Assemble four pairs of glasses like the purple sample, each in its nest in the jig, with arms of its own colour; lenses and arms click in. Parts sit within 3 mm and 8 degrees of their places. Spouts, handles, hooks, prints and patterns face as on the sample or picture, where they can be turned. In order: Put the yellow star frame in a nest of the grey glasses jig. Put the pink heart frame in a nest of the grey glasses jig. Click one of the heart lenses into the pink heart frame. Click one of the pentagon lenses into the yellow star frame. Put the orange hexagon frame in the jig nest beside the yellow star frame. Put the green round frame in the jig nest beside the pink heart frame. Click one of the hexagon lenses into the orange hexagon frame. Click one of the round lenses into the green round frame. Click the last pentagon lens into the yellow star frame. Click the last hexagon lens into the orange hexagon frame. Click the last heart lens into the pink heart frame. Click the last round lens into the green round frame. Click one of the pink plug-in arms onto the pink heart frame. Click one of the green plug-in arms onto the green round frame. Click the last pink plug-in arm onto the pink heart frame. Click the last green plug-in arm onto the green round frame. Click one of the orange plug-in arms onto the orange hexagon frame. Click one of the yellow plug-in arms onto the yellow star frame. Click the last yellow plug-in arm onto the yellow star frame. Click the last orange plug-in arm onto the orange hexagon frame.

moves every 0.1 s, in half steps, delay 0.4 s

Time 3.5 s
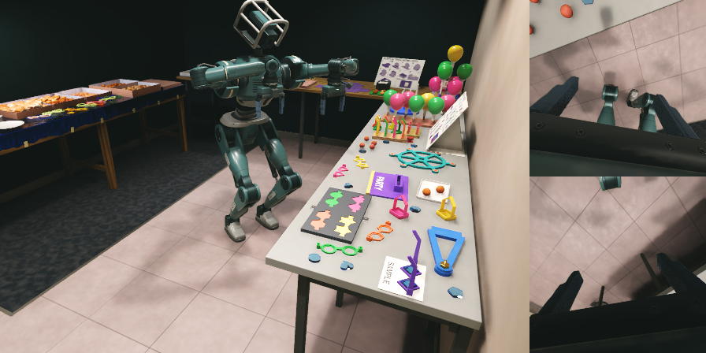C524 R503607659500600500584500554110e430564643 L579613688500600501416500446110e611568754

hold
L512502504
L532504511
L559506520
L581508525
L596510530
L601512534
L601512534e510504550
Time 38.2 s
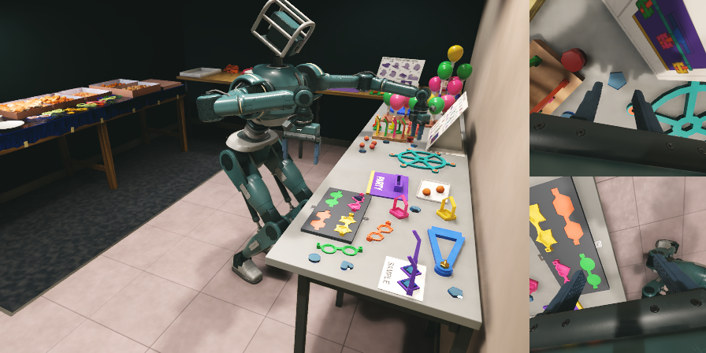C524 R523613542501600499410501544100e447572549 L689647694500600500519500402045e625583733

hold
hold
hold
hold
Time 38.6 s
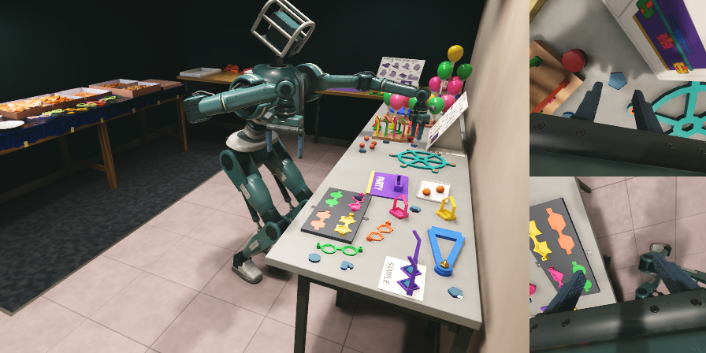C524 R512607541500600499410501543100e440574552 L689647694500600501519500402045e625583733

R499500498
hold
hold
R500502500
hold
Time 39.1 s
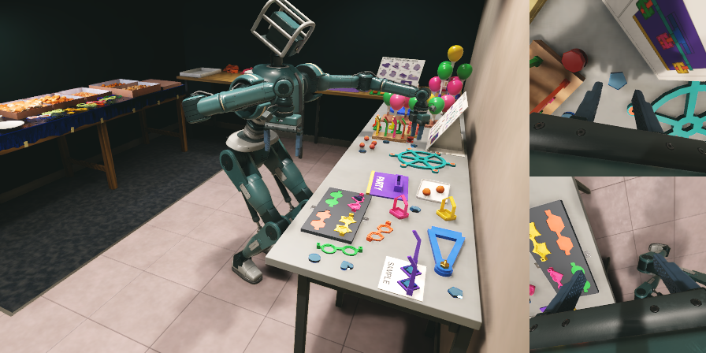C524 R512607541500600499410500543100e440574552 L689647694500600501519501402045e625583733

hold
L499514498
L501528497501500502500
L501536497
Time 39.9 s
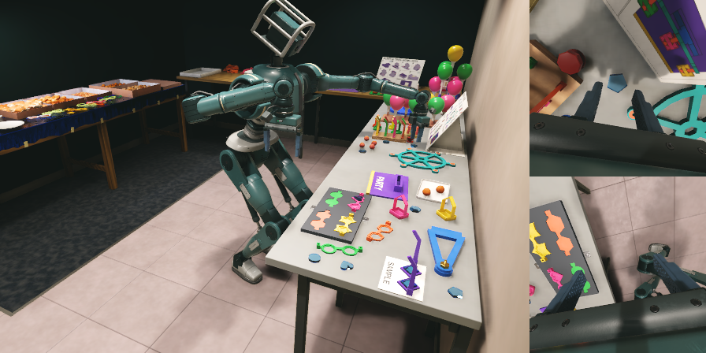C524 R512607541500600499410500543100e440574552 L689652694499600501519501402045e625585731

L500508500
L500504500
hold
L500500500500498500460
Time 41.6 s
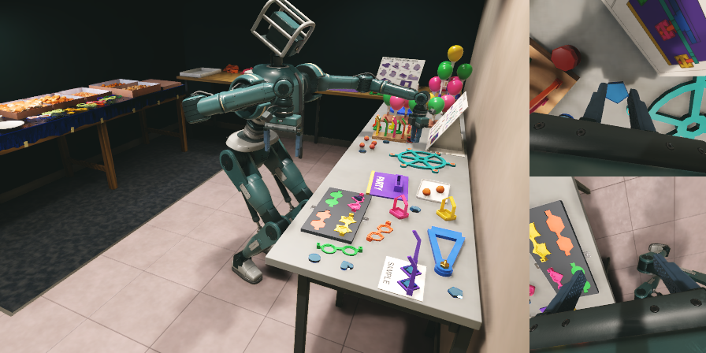C524 R512607541500600499410500543100e440574552 L684645689500600501504501400031e625583733

L448478450498584501500e502494496
L448480450500584500500e503494493
L447482448500586500500e504494488
L446484446500584500500
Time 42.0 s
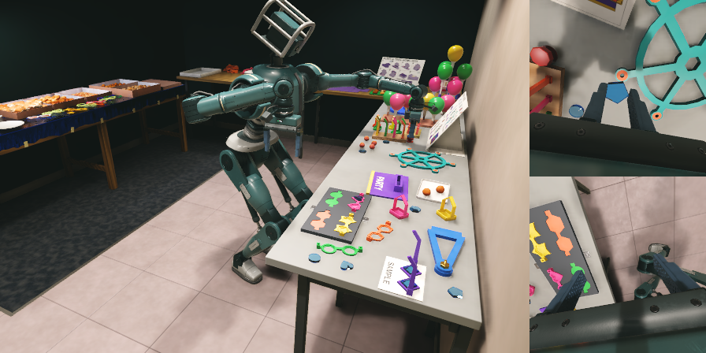C524 R512607541500600499410500543100e440574552 L675640679500600501452501412031e624580735

L448484450501570502500
L452486452501556502500
L461488460498532501500
L470492471
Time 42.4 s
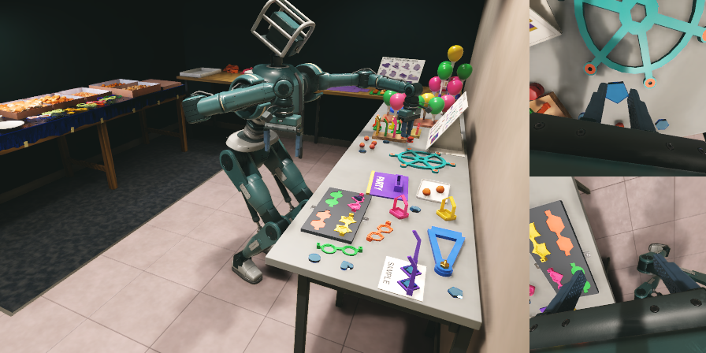C524 R512607541500600499410500543100e440574552 L664636668500600501410500457031e625579733

L483494484500502500500
L494498494
hold
hold
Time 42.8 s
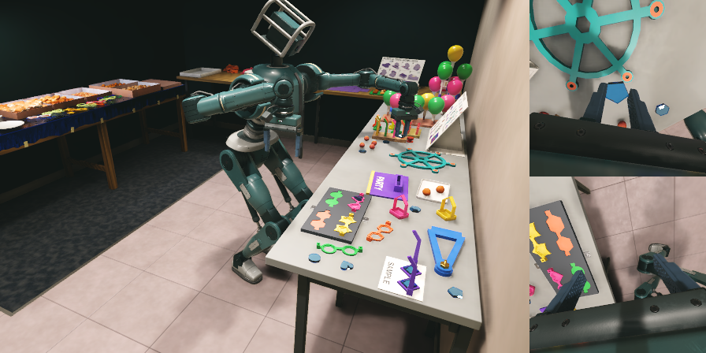C524 R512607541500600499410500543100e440574552 L655633660499600501402500482031e626579729

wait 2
B500499500
B501496500
B501493500
B502490500
B503488500
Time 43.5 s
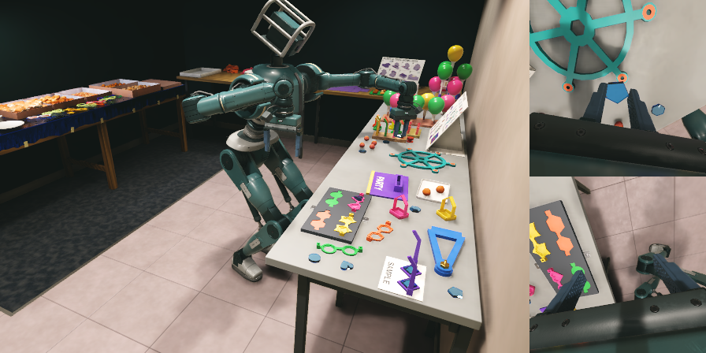C524 R512607541500600499410500543100e440574552 L654633659500600501402500482031e626579728

B504485500
B504483500
B505480500
B506477500
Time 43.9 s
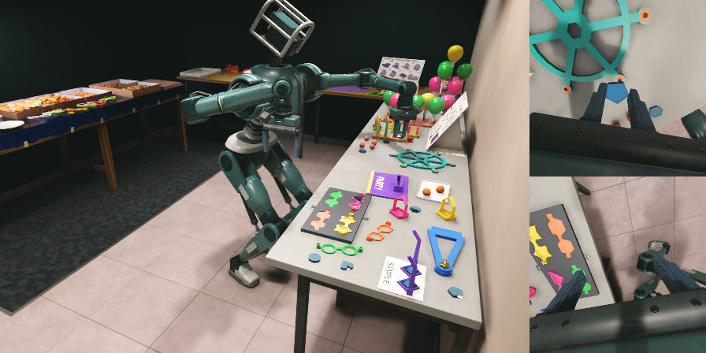C524 R510607538500600499410500543100e438574549 L653633656500600501402500482031e625579725

B506475500
B506473500
B507471500
B508469500
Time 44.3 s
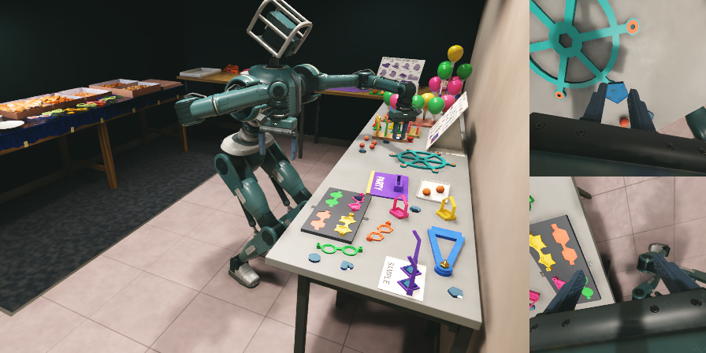C524 R507607531500600499410500543100e435574541 L649633649499600501402500482031e621579717

B508468500
B508466500
B509465500
B509463500
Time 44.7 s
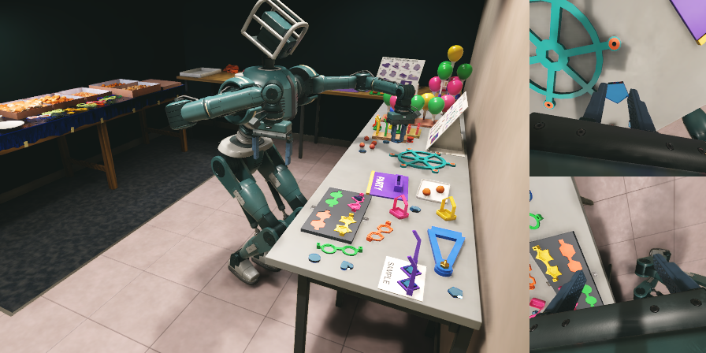C524 R501607520500600499410500543100e429574529 L644633638500600501402500482031e615579705

B509462500
B509461500
B510461500
B510460500
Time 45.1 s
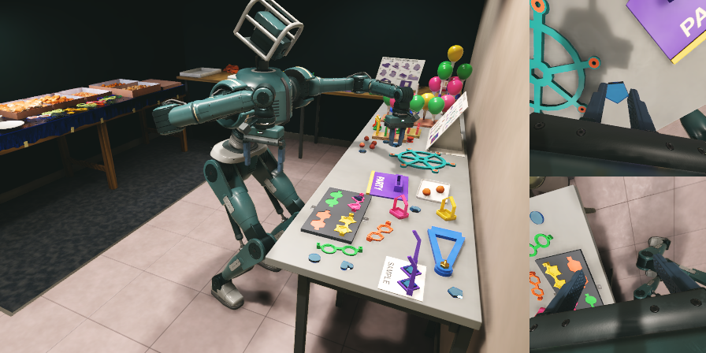C524 R495607506500600499410500543100e422574516 L637633624500600501402500482031e608579692

B510460500
B510459499
B510460499
B510460500
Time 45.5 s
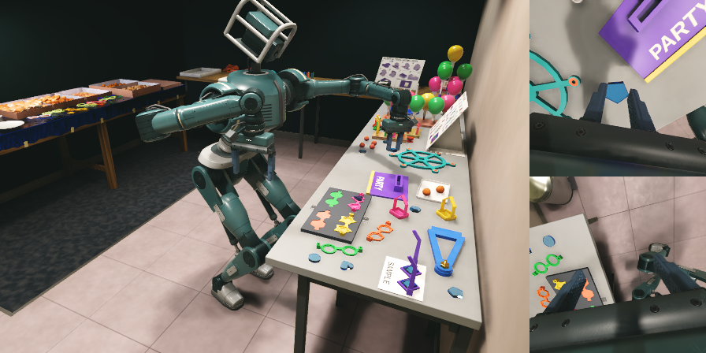C524 R487607491500600499410500543100e414574500 L630633609500600501402500482031e601579676

B509460500
B509461500
B509462500
B509463500
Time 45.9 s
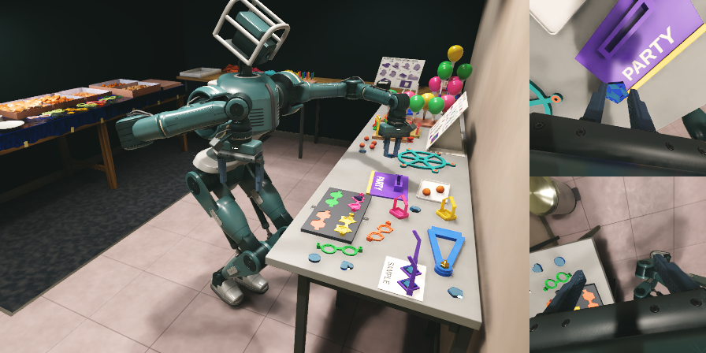C524 R479607475500600499410500544100e406574484 L622633592500600501402500483031e593579660

B509464500
B509465500
B508467500
B508469500
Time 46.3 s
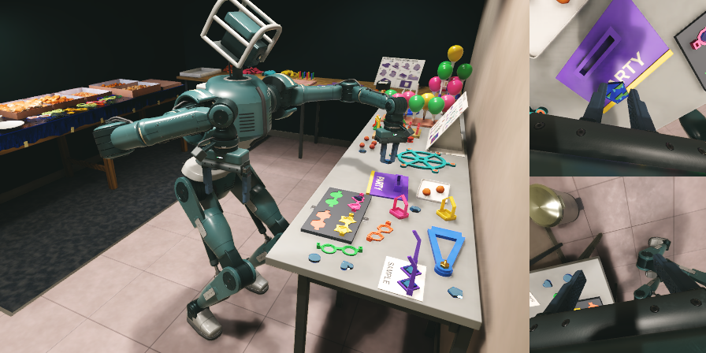C524 R470607458500600499410500544100e399574469 L613633575499600501402500483031e585579645

B507471500
B507473500
B506475500
B505478500
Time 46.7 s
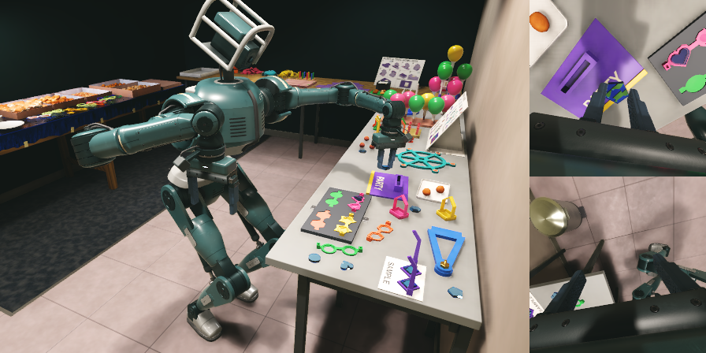C524 R464607446500600499410500544100e392574456 L607633563500600501402500483031e579579631

B505479500
B504482500
B504485500
B503488500
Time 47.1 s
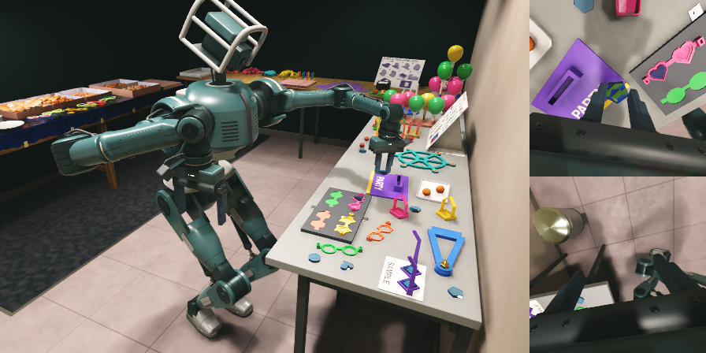C524 R459607435500600499410500544100e387574446 L602633553500600501402500483031e574579621

B503490500
B502493500
B501496500
hold
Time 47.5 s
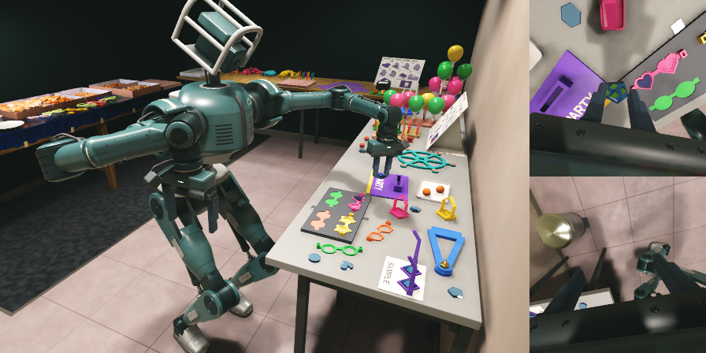C524 R456607428500600499410500544100e384574439 L599633546500600501402500483031e571579615

hold
L498500497
L486504485
L470510471
